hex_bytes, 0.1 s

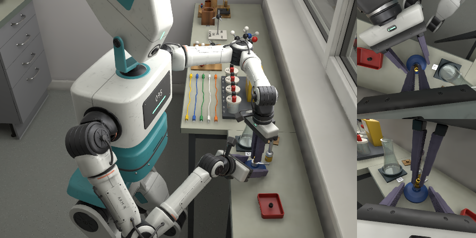R 265 951 994, 66 52 54, 63 0 -78, 82. L 267 909 995, 0 100 1, -40 -1 91, 11. Base. Camera 967, -1 60 80, 100 1 0

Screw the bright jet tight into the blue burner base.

8008008008008008007047FF80180081380FA8DFFF800800800
